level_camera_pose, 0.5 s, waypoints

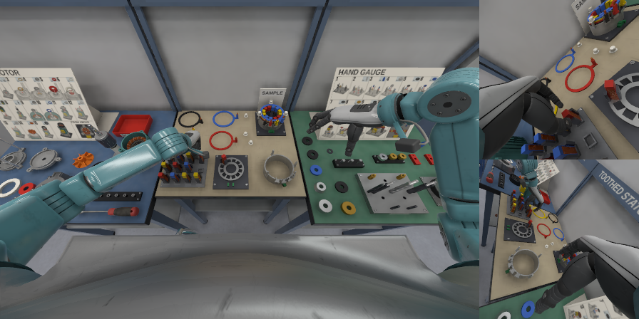R 253 360 279, 0 100 0, -71 0 71, 96, tips 15 -12 123, 21 106 124, 4 106 125. L -165 531 352, 0 100 0, 0 0 -100, 15, tips 15 -25 124, 15 -67 126, 6 -43 74. Base. Camera 612, 0 86 51, 100 0 0
R563590320500600500429500571096t500500500i500500500m500500500 L459633338500600500500500400015t500500500i500500500m500500500 B500500500

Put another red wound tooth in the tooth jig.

L459636338500600500500500400002t500492501i501512500
